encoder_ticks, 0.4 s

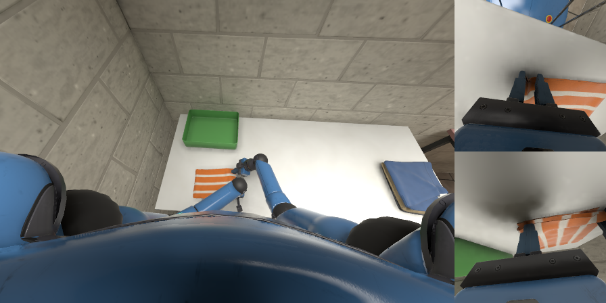R joints -12 9 61 38 -67 -92, 447 -7 21, 0 57 -82, -100 0 0, 0. L joints -48 -2 80 -4 -84 54, 296 -4 15, -1 12 -99, -9 99 12, 23. Torso joints 837. Base. Head 5 62. Camera 93 5 944, 47 4 -88, 9 -100 0
1907,2148,2740,2477,1290,998,0,1498,2028,2956,2000,1097,2666,23,837,0,0,2048,2104,2753

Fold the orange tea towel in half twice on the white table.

1906,2150,2735,2476,1293,999,0,1495,2040,2934,1979,1071,2671,8,837,0,0,2048,2104,2753
